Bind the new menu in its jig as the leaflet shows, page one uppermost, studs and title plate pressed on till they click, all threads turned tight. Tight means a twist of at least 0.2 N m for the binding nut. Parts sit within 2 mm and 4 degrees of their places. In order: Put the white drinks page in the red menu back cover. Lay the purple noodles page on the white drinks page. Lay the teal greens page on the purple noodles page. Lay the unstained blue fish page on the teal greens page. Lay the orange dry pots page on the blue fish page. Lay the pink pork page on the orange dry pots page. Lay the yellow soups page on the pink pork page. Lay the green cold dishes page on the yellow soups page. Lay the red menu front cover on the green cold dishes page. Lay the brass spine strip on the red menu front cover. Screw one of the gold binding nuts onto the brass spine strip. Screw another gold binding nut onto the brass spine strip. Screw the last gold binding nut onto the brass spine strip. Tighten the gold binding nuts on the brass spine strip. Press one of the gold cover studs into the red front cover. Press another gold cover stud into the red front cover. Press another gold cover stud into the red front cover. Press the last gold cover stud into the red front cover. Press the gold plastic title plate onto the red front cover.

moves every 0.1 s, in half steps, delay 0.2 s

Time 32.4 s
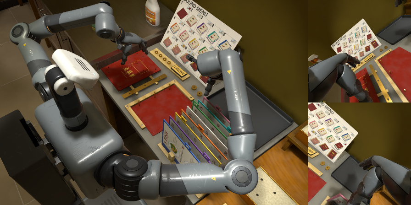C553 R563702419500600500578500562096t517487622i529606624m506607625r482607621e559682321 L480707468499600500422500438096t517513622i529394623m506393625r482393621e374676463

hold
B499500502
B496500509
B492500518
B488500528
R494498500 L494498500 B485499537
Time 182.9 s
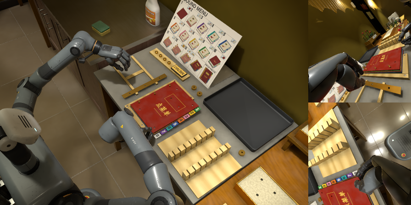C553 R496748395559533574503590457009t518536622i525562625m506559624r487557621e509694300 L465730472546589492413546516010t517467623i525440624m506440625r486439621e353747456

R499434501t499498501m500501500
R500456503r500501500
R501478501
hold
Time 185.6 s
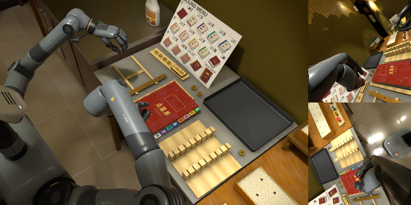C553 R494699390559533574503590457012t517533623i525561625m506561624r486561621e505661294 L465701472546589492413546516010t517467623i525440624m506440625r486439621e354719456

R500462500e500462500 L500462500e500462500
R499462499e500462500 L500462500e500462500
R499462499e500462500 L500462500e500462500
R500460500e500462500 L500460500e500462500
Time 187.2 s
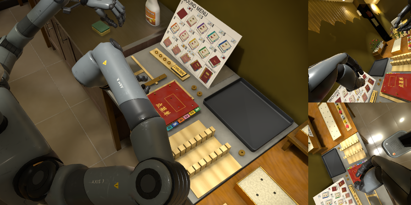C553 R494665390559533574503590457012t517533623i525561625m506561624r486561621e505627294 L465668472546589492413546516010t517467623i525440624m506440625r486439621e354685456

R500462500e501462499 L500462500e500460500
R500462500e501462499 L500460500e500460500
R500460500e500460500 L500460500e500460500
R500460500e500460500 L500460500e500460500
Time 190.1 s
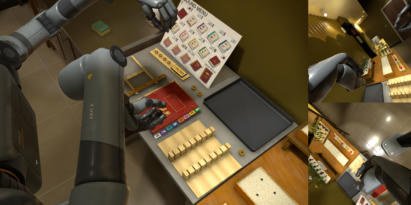C553 R506640342583533544486590459012t517533623i525561625m506561624r486561621e478601250 L513643429539589474427546550010t517467623i525440624m506440625r486439621e403660459

B498500464
R497498506 L496498504 B499500477
B501500491
R501500504 L500500506 B508500499
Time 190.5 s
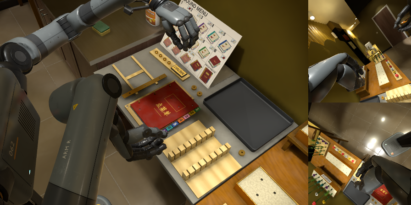C553 R505640323589533531480590462012t517533623i525561625m506561624r486561621e463601236 L525643408534589469436546561010t517467623i525440624m506440625r486439621e422659454

B521500501
B535500500
B546500499
B553500499
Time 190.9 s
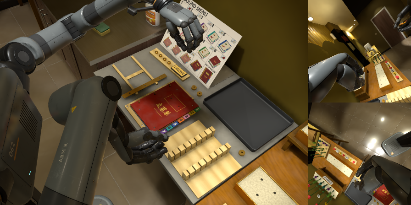C553 R507640322590532529480590462012t517533623i525561625m506561624r486561621e466601236 L528642406534588468437547562010t517467623i525440624m506440625r486439621e428659454

B555500499
L500500500 B551500498
B542500498
B530500499
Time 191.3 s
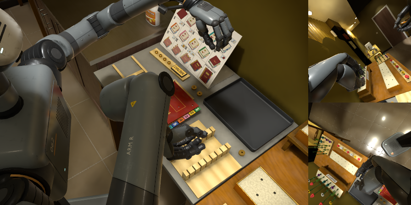C553 R531641325590533529479590462012t517533623i525561625m506561624r486561621e487601239 L553643409533589468437546562010t517467623i525440624m506440625r486439621e449659457

R487496499501500499500 B515500500
hold
hold
hold
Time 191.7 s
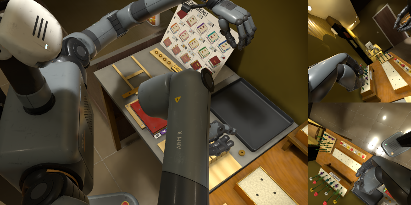C553 R545641327590533529478590463012t517533623i525561625m506561624r486561621e500601240 L567643411533589468437546562010t517467623i525440624m506440625r486439621e463659459

hold
hold
hold
hold
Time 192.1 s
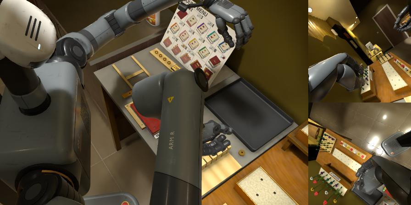C553 R543640326590532529479591463012t517533623i525561625m506561624r486561621e500601240 L564642411534588468437547562010t517467623i525440624m506440625r486439621e463659459

hold
hold
Lt500502501i501496501m500501499
Lt499514502i501483503m500510490r501507495
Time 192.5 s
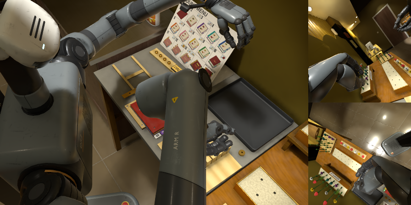C553 R544640327590533529479590463012t517533623i525561625m506561624r486561621e500601240 L565643411533589468437546562010t517467623i525440624m506440625r486439621e463659459

Lt500530502i503468502m500518472r501519480
Lt500539498i503463498m500513461r501519463
Lt501532496i503473496m500504466r500511457
Lm500500481r499501469
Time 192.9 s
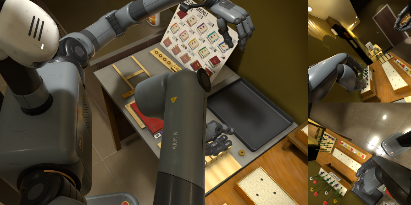C553 R544640327590533529479590463012t517533623i525561625m506561624r486561621e500601240 L565643411533589468437546562028t516481626i526422628m506452612r487449613e463659459

Lr500499486
Lm500500496r500500495
Lr500500498
hold
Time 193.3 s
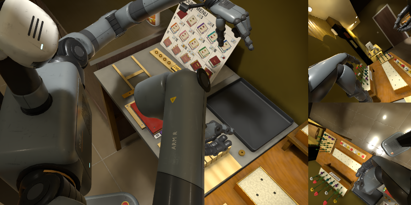C553 R543640327590533529479590463012t517533623i525561625m506561624r486561621e500601240 L565643411533589468437546562069t517512622i529395624m506457577r487460569e463659459

hold
hold
hold
hold
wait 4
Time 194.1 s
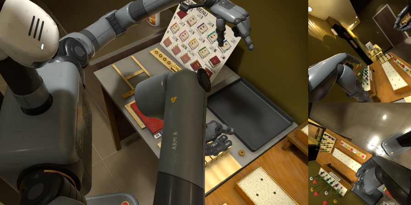C553 R544640327590533529479590463012t517533623i525561625m506561624r486561621e500601240 L565643411533589468437546562070t517513622i529395624m506456575r487460567e463659459

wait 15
R500510508504506507500 L490516510t499490501i499509501
R499524518511512514500 L480534523t500484501i499514501
R497538531519518524500 L469552537t500484497i499514498
R498548540523524531500 L459564547t500486490i499512491
R498552542524526532500 L457572553t500487485i499513485
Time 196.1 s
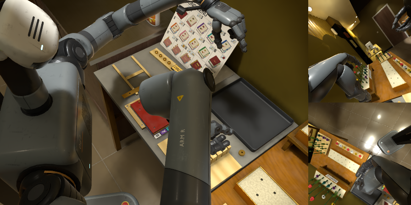C553 R543644329589538525470591470012t517533623i525561625m506561624r486561621e502602242 L562647414534589468437547562052t517500623i528407625m506456575r487460567e460662460

R499554541526526534500 L454574553t500489488i499511487
R500554540526526534500 L452576551t500491494i499510494
R500554537526528534500 L454576550t501495499i500504499m500500499r500500499
R500554537526528534500 L455574551t500498500i500502500m500499500
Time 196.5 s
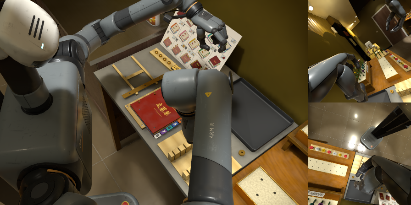C553 R543656338581556517444583495012t517533623i525561625m506561624r486561621e510606249 L552663425534588468437547562027t517484608i527424609m506456575r487460567e446670460

R500554540526526534500 L455574551t500496499i499505498m500500499
R500554540526526534500 L455576551t501488497i499512495m500500497r500500497
R499554538526526534500 L454576553t500501500i500501500m500500501r500500501
R500554537527526532500e511544503 L454574553t499503501i500496502r500500501e456516485
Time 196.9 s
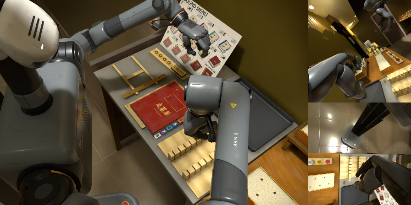C553 R542667345570570513429567519012t517533623i525561625m506561624r486561621e516614253 L544677434534588467438547563021t517479608i526428609m506456574r487460566e433678456

R500556537527526532500e510546498 L455574551m500500502
R502556535527526532500 L455574551t500502500
R500556537526526534500 L455574551i500499500
R503556537526526534500 L455576551
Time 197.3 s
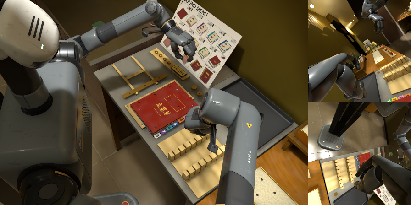C553 R541681355551585516421538549012t517533623i525561625m506561624r486561621e519624254 L532696447533588467438547563019t517478608i526429609m506456575r487460566e423683452

R502556538527526532500 L454576553
R502558535527528532500 L452574551
R499558535527528532500 L454574550
R499558535527526532500 L454574550
